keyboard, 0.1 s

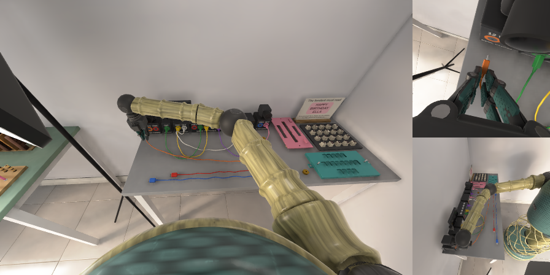R -357 576 594, 0 99 13, 100 0 6, 11. Base. Camera 647, 0 71 71, 100 0 0

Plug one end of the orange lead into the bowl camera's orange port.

> f2 w4 x11
